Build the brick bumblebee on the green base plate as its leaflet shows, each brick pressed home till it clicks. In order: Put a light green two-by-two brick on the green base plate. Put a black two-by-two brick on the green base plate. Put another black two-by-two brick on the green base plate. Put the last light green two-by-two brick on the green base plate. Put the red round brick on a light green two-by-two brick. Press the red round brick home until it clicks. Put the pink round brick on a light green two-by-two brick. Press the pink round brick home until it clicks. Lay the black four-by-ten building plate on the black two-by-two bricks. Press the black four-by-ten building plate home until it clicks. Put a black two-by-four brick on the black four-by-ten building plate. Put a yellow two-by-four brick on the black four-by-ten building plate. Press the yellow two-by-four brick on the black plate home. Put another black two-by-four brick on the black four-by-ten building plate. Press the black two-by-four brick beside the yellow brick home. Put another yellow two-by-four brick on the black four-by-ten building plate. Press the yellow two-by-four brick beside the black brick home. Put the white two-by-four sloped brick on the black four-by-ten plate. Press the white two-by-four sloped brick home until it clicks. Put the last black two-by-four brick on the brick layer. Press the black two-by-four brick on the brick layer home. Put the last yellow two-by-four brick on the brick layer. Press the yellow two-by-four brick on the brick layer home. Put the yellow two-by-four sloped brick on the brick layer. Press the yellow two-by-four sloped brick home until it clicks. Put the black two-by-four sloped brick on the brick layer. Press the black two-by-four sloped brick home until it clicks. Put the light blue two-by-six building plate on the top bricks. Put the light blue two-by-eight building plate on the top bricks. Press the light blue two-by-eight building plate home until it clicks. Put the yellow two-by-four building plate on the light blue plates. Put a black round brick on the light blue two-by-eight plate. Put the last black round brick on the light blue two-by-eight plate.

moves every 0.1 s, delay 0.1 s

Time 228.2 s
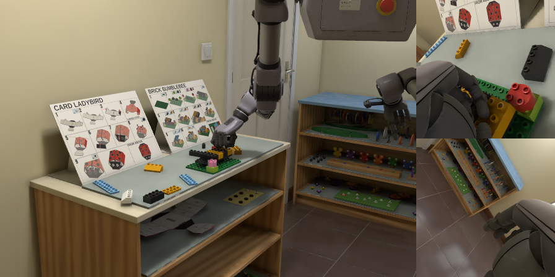C515 R672600657532595500532489594096t515488623i526605624m505606625r484606622l460602603e663562552 L519629689499600502592500539000t515464602i522447603m505456572r489460563l473462557e550556620

L498497496t500500504i500497504m500500497l500500498
L498493497t500501504i501495504m500500497r500500497l500500498
L498490500t499503503i500495503m500500497l500500498
Lt499507503i500493503m500500506r500500506l500500505
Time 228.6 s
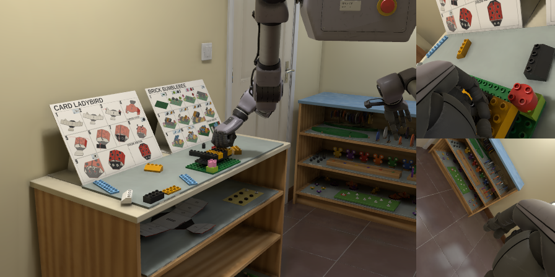C515 R672600656532595500532489594096t515488623i526605624m505606625r484606622l460602603e663562552 L518628688500600500592500539000t516461605i522446607m505456568r489460560l473462555e550557620

L500497501m500500506r500501506l500500505
Lm500500506r500500506
Lm500500503
hold
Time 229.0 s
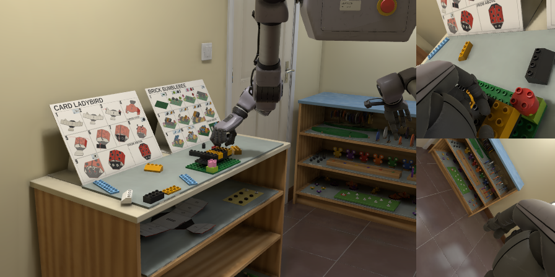C515 R672600656532595500532489594096t515488623i526605624m505606625r484606622l460602603e663562552 L518626689500600500592500539005t515468608i522439610m505457573r489460565l473462559e549557620

R500500500
L500500500
L500499500
L500497500
L500495500
L500494500
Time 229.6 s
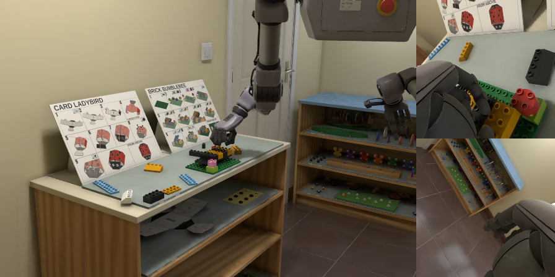C515 R672600656532595500532489594096t515488623i526605624m505606625r484606622l460602603e663562552 L518625689500600500592500539005t515468608i522439610m505457575r489460566l473462559e549557620

L500493500t500503500i500496500
L500492500t500507501i500493500
L499493499500501500500t500510501i501490500
L496495498500503500500t500511500i501489500
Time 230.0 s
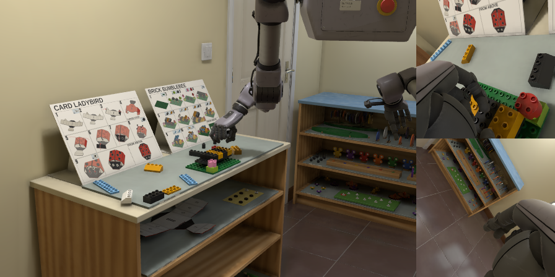C515 R672600656532595500532489594096t515488623i526605624m505606625r484606622l460602603e663562552 L518622689500600500592500539012t515473609i523434610m505457575r489460566l473462559e549557619

L485498493500511500500t500511502i501489502
L471499487500522500500t500511505i501489506
L457501479500532500500t500512510i501489510
L448501474500540500500t500511513i501489513
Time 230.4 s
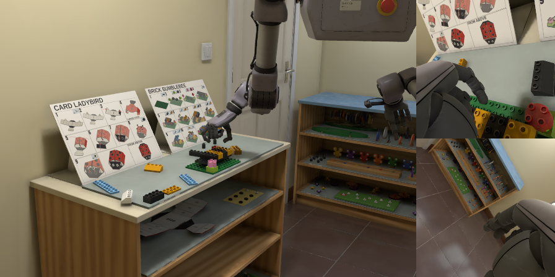C515 R672600657532595500532489594096t515488623i526605624m505606625r484606622l460602603e663562552 L509621685500600500599500516033t515486613i524420614m505457575r489460566l473462559e545560611

L444500472500544500500t500509510i500495509
L442500472501545500500i500496505
L442500472501545500500
L441500471501546500500
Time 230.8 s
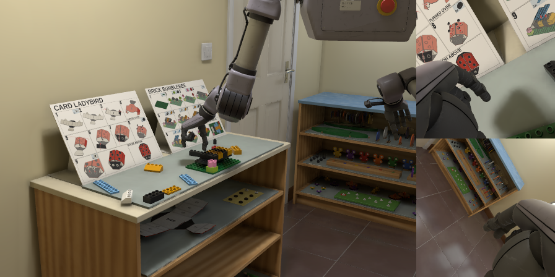C515 R672600656532595500532489594096t515488623i526605624m505606625r484606622l460602603e663562552 L486621673500600500589500454049t515497624i524410626m505457575r489460566l473462559e521562585

L443500472500545500500
L444500472500544499500
L452502477501537499500
L463504484501526499500
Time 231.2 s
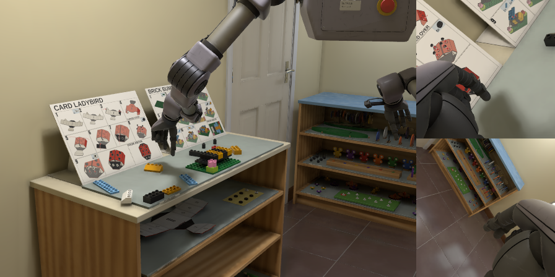C515 R672600656531595500532489594096t515488623i526605624m505606625r484606622l460602603e663562552 L462622662500600499543499410049t515497625i524409626m505457575r489460566l473462559e488542567

L475508489500519499500
L478509490500517500500
L477509488500516501500
L478512489500516501500
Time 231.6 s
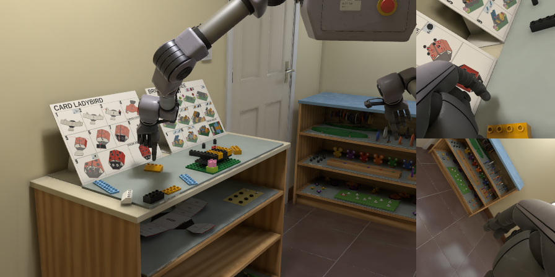C515 R672600656532595500532489594096t515488623i526605624m505606625r484606622l460602603e663562552 L451625657500600500515500401049t515497625i524409626m505457575r489460566l473462559e478532569

L481515491500515500500
L489511495500510499500
L497504499
hold
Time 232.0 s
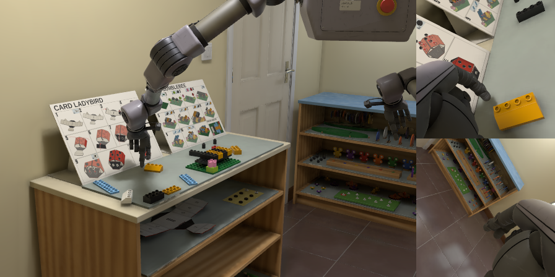C515 R672600657532595500532489594096t515488623i526605624m505606625r484606622l460602603e663562552 L444629654500600500499500400049t515497625i524410626m505457575r489460566l473462559e476530576

hold
hold
B495497508
B484492524
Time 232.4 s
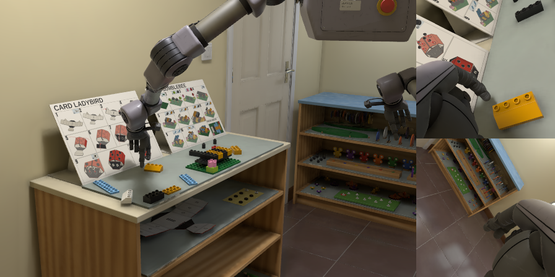C515 R672600657532595500532489594096t515488623i526605624m505606625r484606622l460602603e663562552 L444629654500600500499500400049t515497625i524410626m505457575r489460566l473462559e476530576

B471485542
B462480556
B458477563
B460478559
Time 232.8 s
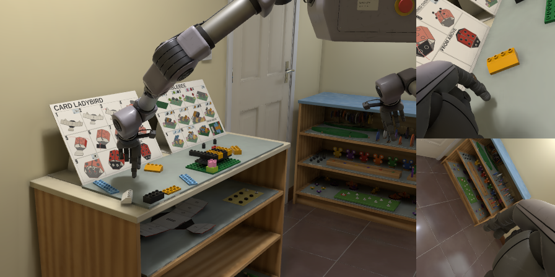C515 R666600652532595504520490598096t515488623i526605624m505606625r484606622l460602603e669562548 L440630619501600500512499401049t515497625i524410626m505457575r489460566l473462559e480530552

B467482549
B478488534
B491495515
hold
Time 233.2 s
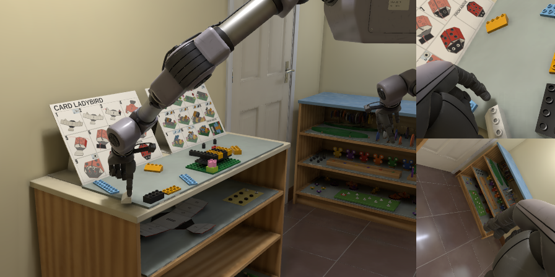C515 R661600646531595508507490599096t515488623i526605624m505606625r484606622l460602603e678562544 L442630584501600500524500403049t515497625i524410626m505457575r489460566l473462559e491530520

hold
hold
hold
hold
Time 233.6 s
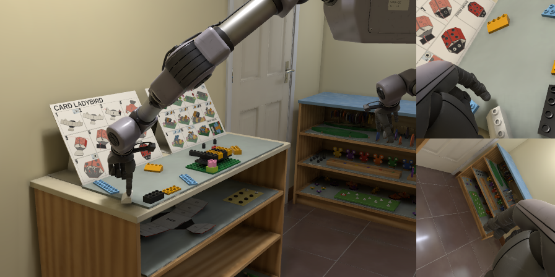C515 R660600647531595508507489599096t515488623i526605624m505606625r484606622l460602603e678562544 L441630586500600500524500403049t515497625i524410626m505457575r489460566l473462559e491530519

hold
L500509500
L501518501i500501500
L502518501t500496496i500504496
L501512501
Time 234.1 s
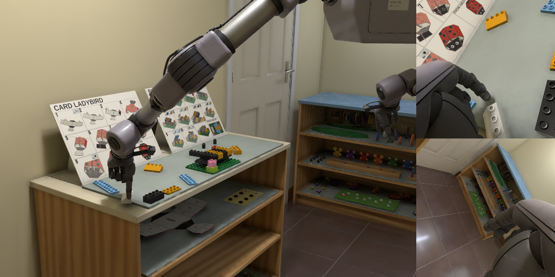C515 R660600647531595508507489599096t515488623i526605624m505606625r484606622l460602603e678562544 L441633586501600500524500403049t515497625i524410626m505457575r489460566l473462559e493533522

L499506500t500496494i500505493
Lt500496493i500504493
L500501500t500496493i500504493
Lt500497499i500501501
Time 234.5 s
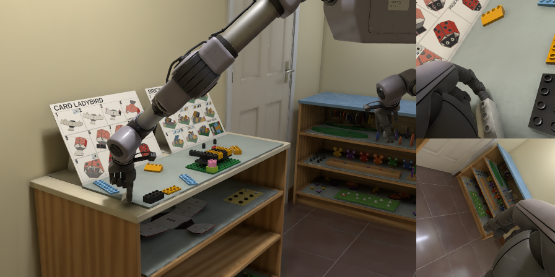C515 R660600647531595508507489599096t515488623i526605624m505606625r484606622l460602603e678562544 L441637586501600500524500403041t515492618i524416619m505457575r489460566l473462559e494536525

Lt500496503i499505503m500500498r500500499l500500499
L500498500t500493504i499510503m500500497r500500497l500500497
L501489501t501491502i499511500m500500497
L503479504500499500500t501490499i499510498m500500497r500500497
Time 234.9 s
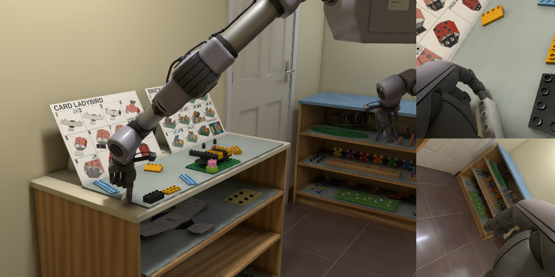C515 R660600647531595508507489599096t515488623i526605624m505606625r484606622l460602603e678562544 L441637586501600500524500403039t515491618i524417620m505457573r489460565l473462558e494536525

L510474514500496500500t502489498m500500497r500500497l500500498
L518473524500492500500m500500497l500500498
L527479535500489500500m500500497r500500497l500500498
L532489542501487500500t501491499m500500497r500499497l500499498
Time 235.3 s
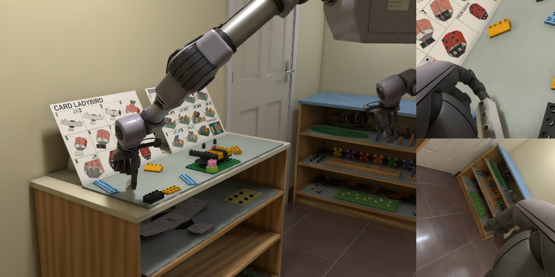C515 R660600647531595508507489599096t515488623i526605624m505606625r484606622l460602603e678562544 L445626592500600499530499405038t515490618i524417619m505457569r489460561l473462555e493531517

L535495549501485500500
L537498552501484500500m500500497r500499498l500499498
L538499553500483501500
L538500552500483501500m500499497r500499498l500499498
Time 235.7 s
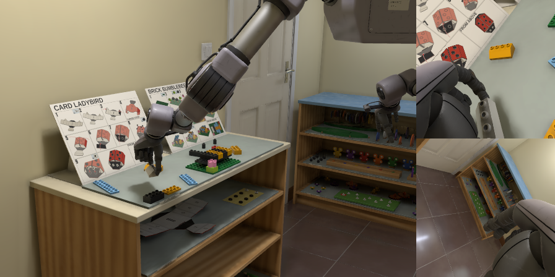C515 R660600647531595508507489599096t515488623i526605624m505606625r484606622l460602603e678562544 L460623611501600500549500413038t515490618i524417619m505456566r488459558l473461553e506545522

L538500552500484500500
L538500553500484500500
L538500553500484501500
L539500553500484501500
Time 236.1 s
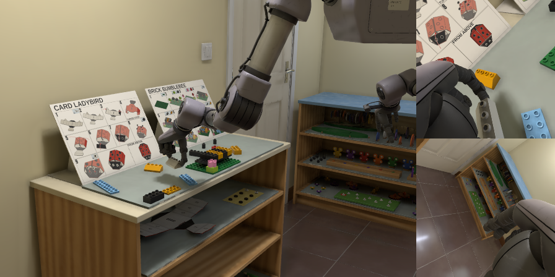C515 R660600647531595508507489599096t515488623i526605624m505606625r484606622l460602603e678562544 L476623633501600500569499428039t515490618i524417619m505456563r488458556l472460551e525559542

L538500551500484500500
L536499550500484500500
L531499544500487501500
L522500531500491501500
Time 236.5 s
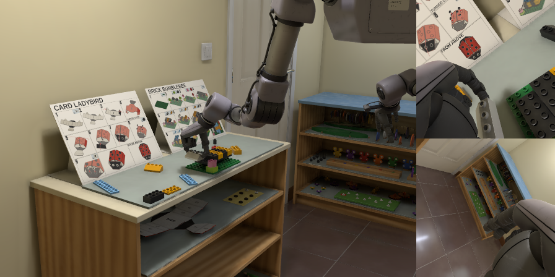C515 R660600647531595508507489599096t515488623i526605624m505606625r484606622l460602603e678562544 L493623655501600500584499446039t515490618i524417619m505456563r488458556l472460551e543561567

L512501516500495500500
hold
L501501501
L500501499500500500500
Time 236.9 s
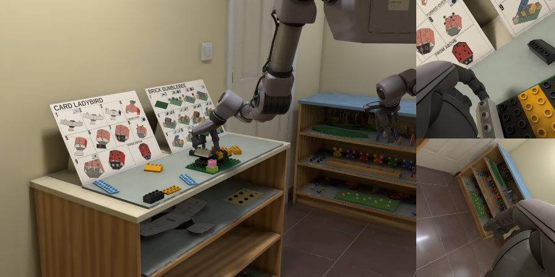C515 R660600647531595508507489599096t515488623i526605624m505606625r484606622l460602603e678562544 L499623664500600500589500454039t515490618i524417619m505456563r488458556l472460551e548558577

hold
hold
L500501500497499502500
L501503501494499504500
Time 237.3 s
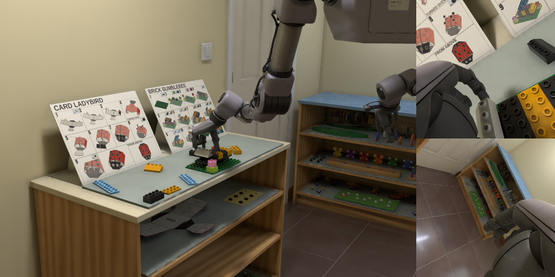C515 R660600647531595508507489599096t515488623i526605624m505606625r484606622l460602603e678562544 L499623664500600500589500454039t515490618i524417619m505456563r488458556l472460551e548558577

L501508502495499504500
L501512500
L501510499
L502506500
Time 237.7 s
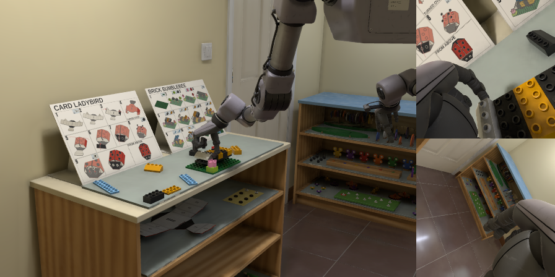C515 R660600647531595508507489599096t515488623i526605624m505606625r484606622l460602603e678562544 L500627664496600494590501456039t515490618i524417619m505456563r488458556l472460551e549556582

L502504501
L501505500
hold
hold
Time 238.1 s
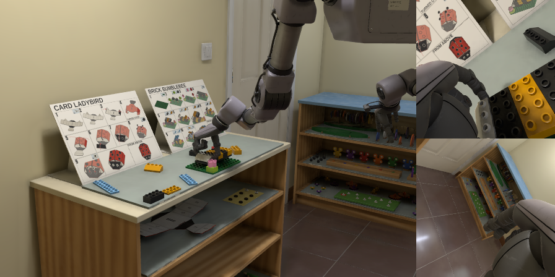C515 R660600647531595508507489599096t515488623i526605624m505606625r484606622l460602603e678562544 L500629664496600494590501455039t514491618i524418619m505456563r488458556l472460551e549555582

Lt502493500i499507499r500499500
L500501500t501498500i500502500
L500500500t500500501i500500501r500501500
L500498499t500500501i500499501r500501500
L500491499t500500502i500499502
L500485499t500500503i500499503
L503482496501502499500t500503505i500498506
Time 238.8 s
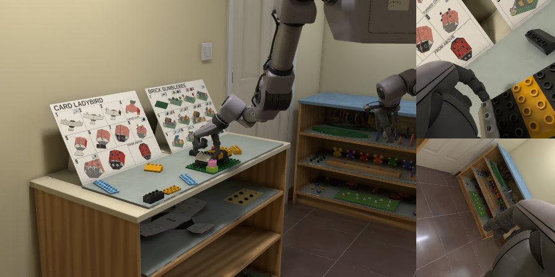C515 R660600647531595508507489599096t515488623i526605624m505606625r484606622l460602603e678562544 L500626664496600494590501456042t514492620i524415620m505456563r488458556l472460551e549556582

L506485491502504499500t500504504i500496505m500501503r500501503l500501502
L511492483502508498500m500500506r500501505l500501504
L514499478503510497500t501502501i500498500m500500506r500500507l500501505
L512503481503509497500m500500506r500501506l500501505
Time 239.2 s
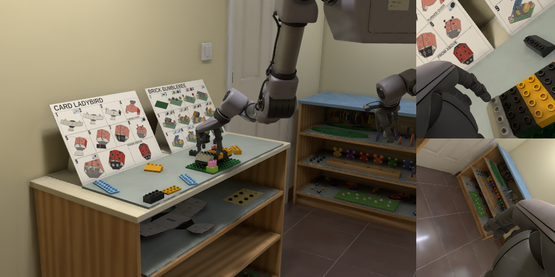C515 R660600647531595508507489599096t515488623i526605624m505606625r484606622l460602603e678562544 L503621659498600497586501448047t514496624i524411626m505456567r489459560l473461554e551560573

L508505487502506498500m500500505r500501505l500501504
L503505495m500500504l500501503
L501507498
L501510498
